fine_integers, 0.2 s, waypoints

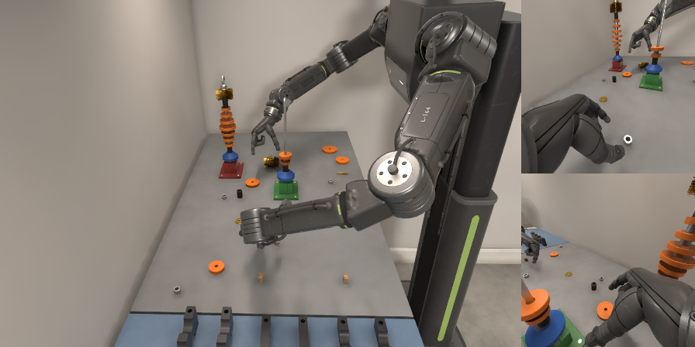R 481 -147 119, -18 55 -82, 95 30 -1, 51, tips 12 -4 105, 12 82 106, 6 36 61, -8 34 53, -18 33 48. L 462 217 55, -40 -40 -82, -70 71 -1, 26, tips 13 -12 104, 13 -66 106, 5 -37 63, -8 -34 56, -18 -33 50. Base. Camera 412 975 663, 7 -87 -49, -100 -5 -4
48129,-14663,11911,-15384,-20972,-4755,5103,1220,-441,10465,1247,8219,10553,557,3625,6140,-847,3372,5328,-1837,3342,4841,46238,21680,5541,9763,-23731,3116,2640,1267,-1249,10437,1267,-6625,10564,526,-3675,6258,-841,-3394,5560,-1771,-3304,5031,0,0,0

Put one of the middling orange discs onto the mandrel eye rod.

51534,-15992,8433,-17795,-19449,-5540,5113,1230,-396,10475,1252,8220,10555,557,3628,6191,-845,3366,5408,-1817,3335,4892,46275,21692,5438,9741,-23736,3109,2633,1280,-1250,10438,1263,-6643,10564,522,-3695,6285,-843,-3392,5564,-1745,-3307,5041,4,14,-2
